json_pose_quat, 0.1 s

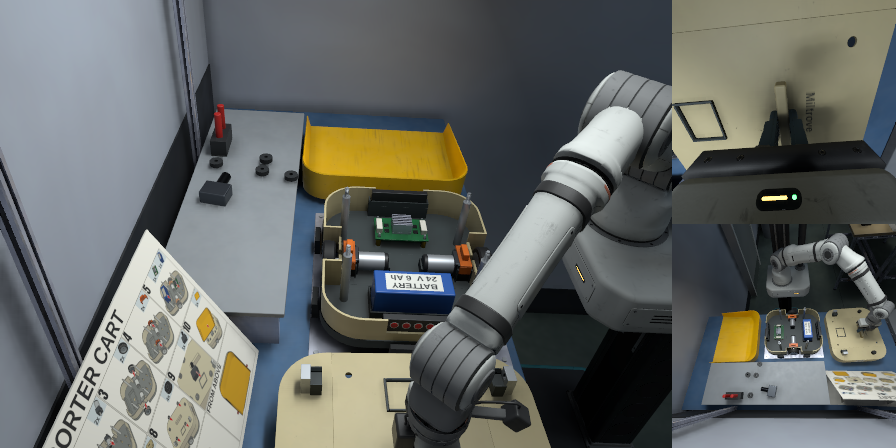R 521 515 88, -1 1 -100, -3 100 1, 14. Base. Camera 664 857 769, -3 -78 -63, -100 -1 6
{"arm": {"position": [0.521, 0.515, 0.088], "rotation": [0.003, 0.018, -1.000, -0.004], "gripper": 0.014}, "base": [0.000, 0.000, 0.000]}

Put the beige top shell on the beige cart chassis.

{"arm": {"position": [0.520, 0.497, 0.142], "rotation": [0.001, -0.013, -1.000, 0.000], "gripper": 0.000}}
